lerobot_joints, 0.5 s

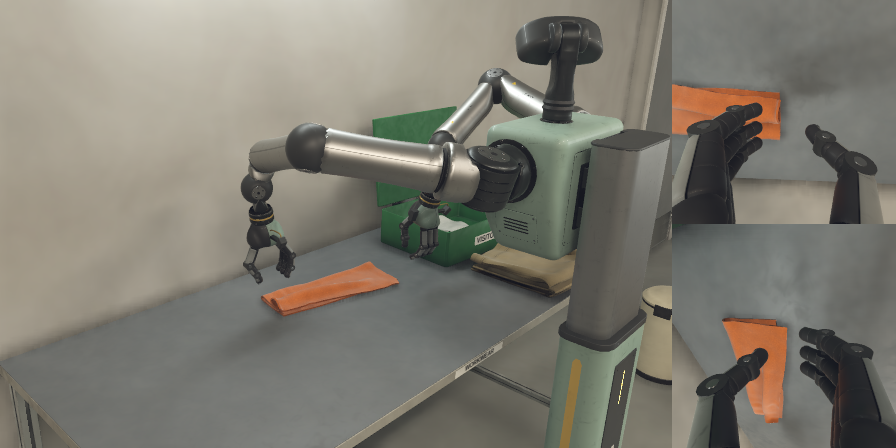R joints 109 19 -120 123 -61 -13 15, 464 -61 121, 28 4 -96, -96 10 -27, 36, tips 0 -28 145, 23 26 147, 0 26 146, -23 26 147. L joints 106 46 -123 79 -67 23 19, 593 353 129, -2 -15 -99, 25 96 -15, 50, tips 0 34 145, 23 -33 147, 0 -33 147, -23 -33 147. Torso joints 747. Base. Camera -589 1351 814, 65 -68 -34, -72 -70 2
{"right_j1.pos": 109.1, "right_j2.pos": 18.5, "right_j3.pos": -119.7, "right_j4.pos": 122.6, "right_j5.pos": -61.4, "right_j6.pos": -13.2, "right_j7.pos": 15.5, "right_grip.pos": 29, "right_thumb_x.pos": 0.0, "right_thumb_y.pos": -27.8, "right_thumb_z.pos": 145.0, "right_index_x.pos": 23.0, "right_index_y.pos": 25.9, "right_index_z.pos": 146.7, "right_middle_x.pos": 0.0, "right_middle_y.pos": 26.1, "right_middle_z.pos": 146.3, "right_ring_x.pos": -23.0, "right_ring_y.pos": 26.0, "right_ring_z.pos": 146.6, "left_j1.pos": 105.8, "left_j2.pos": 46.3, "left_j3.pos": -122.8, "left_j4.pos": 78.8, "left_j5.pos": -67.0, "left_j6.pos": 22.5, "left_j7.pos": 18.6, "left_grip.pos": 39, "left_thumb_x.pos": 0.0, "left_thumb_y.pos": 34.4, "left_thumb_z.pos": 145.2, "left_index_x.pos": 23.0, "left_index_y.pos": -33.0, "left_index_z.pos": 146.7, "left_middle_x.pos": 0.0, "left_middle_y.pos": -32.9, "left_middle_z.pos": 146.6, "left_ring_x.pos": -23.0, "left_ring_y.pos": -32.9, "left_ring_z.pos": 146.8, "t1.pos": 746.7, "forward.pos": 0.0, "left.pos": 0.0, "turn_left.pos": 0.0}

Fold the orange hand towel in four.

{"right_j1.pos": 109.1, "right_j2.pos": 18.5, "right_j3.pos": -119.7, "right_j4.pos": 122.5, "right_j5.pos": -61.4, "right_j6.pos": -13.3, "right_j7.pos": 15.5, "right_grip.pos": 29, "right_thumb_x.pos": 0.0, "right_thumb_y.pos": -27.2, "right_thumb_z.pos": 144.9, "right_index_x.pos": 23.0, "right_index_y.pos": 26.0, "right_index_z.pos": 146.7, "right_middle_x.pos": 0.0, "right_middle_y.pos": 26.2, "right_middle_z.pos": 146.2, "right_ring_x.pos": -23.0, "right_ring_y.pos": 26.4, "right_ring_z.pos": 146.5, "left_j1.pos": 106.2, "left_j2.pos": 41.3, "left_j3.pos": -126.7, "left_j4.pos": 76.9, "left_j5.pos": -65.4, "left_j6.pos": 24.3, "left_j7.pos": 1.6, "left_grip.pos": 46, "left_thumb_x.pos": 0.0, "left_thumb_y.pos": 39.6, "left_thumb_z.pos": 145.2, "left_index_x.pos": 23.0, "left_index_y.pos": -38.3, "left_index_z.pos": 146.7, "left_middle_x.pos": 0.0, "left_middle_y.pos": -38.2, "left_middle_z.pos": 146.6, "left_ring_x.pos": -23.0, "left_ring_y.pos": -38.2, "left_ring_z.pos": 146.8, "t1.pos": 747.3, "forward.pos": -0.1, "left.pos": 0.0, "turn_left.pos": 0.0}
